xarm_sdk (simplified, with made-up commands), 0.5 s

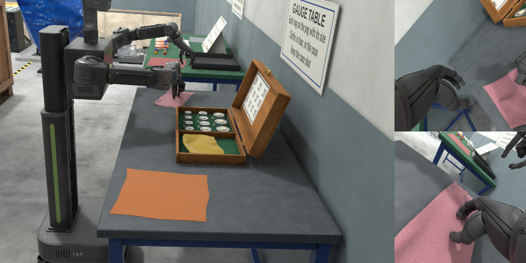R 444 247 17, 0 0 -100, 31 95 0, 36, tips 13 15 104, 20 63 105, 5 63 105, -8 34 55, -18 33 50. L 497 401 162, 1 0 -100, -98 17 -1, 29, tips 13 -19 104, 20 -60 105, 5 -60 105, -8 -34 56, -18 -33 50. Base. Camera 413 -1858 703, 7 92 -39, 100 -5 7
right.set_servo_cartesian([444.3, 247.0, 16.9, 179.9, 0.3, 161.8])
right.set_gripper_position(377)
right.move_thumb(12.7, 14.9, 104.1)
right.move_index(20.2, 63.1, 105.1)
right.move_middle(5.1, 63.5, 104.9)
right.move_ring(-8.0, 33.6, 55.4)
right.move_little(-17.8, 32.6, 50.0)
left.set_servo_cartesian([496.7, 401.2, 162.3, -179.6, -0.2, -100.0])
left.set_gripper_position(301)
left.move_thumb(12.8, -18.7, 104.3)
left.move_index(20.1, -60.0, 105.4)
left.move_middle(5.2, -59.7, 105.3)
left.move_ring(-8.2, -34.1, 55.6)
left.move_little(-17.8, -32.5, 50.0)
base.move(0.0, 0.0, 0.0)

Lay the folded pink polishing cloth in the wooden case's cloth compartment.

right.set_servo_cartesian([444.5, 246.7, 10.9, 179.9, 0.3, 161.8])
right.set_gripper_position(378)
right.move_thumb(12.8, 14.7, 104.1)
right.move_ring(-8.0, 34.3, 55.4)
right.move_little(-17.5, 32.6, 49.5)
left.set_servo_cartesian([496.6, 401.2, 162.3, -179.6, -0.3, -100.0])
left.set_gripper_position(305)
left.move_thumb(12.6, -18.0, 104.5)
left.move_index(20.0, -60.3, 105.2)
left.move_middle(4.9, -60.2, 105.2)
left.move_ring(-8.2, -34.2, 55.8)
left.move_little(-17.4, -32.6, 49.5)
base.move(0.0, -0.1, 0.0)
